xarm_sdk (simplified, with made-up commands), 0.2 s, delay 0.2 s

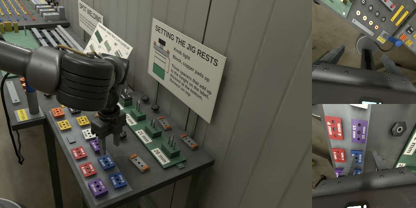R 369 -505 57, 0 -3 -100, 100 -2 1, 50. L 352 160 349, 0 0 -100, 0 -100 0, 110. Base. Camera -126 -1008 683, 70 48 -53, 61 -79 10
right.set_servo_cartesian([368.6, -504.9, 57.2, 179.7, 1.8, 88.9])
right.set_gripper_position(389)
left.set_servo_cartesian([352.3, 159.8, 349.1, 180.0, 0.1, 0.0])
left.set_gripper_position(850)
base.move(0.0, 0.0, 0.0)

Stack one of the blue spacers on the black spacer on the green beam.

right.set_servo_cartesian([340.0, -521.7, 50.6, 179.8, -0.2, 72.7])
left.set_servo_cartesian([352.2, 160.0, 349.1, 180.0, 0.0, 0.0])
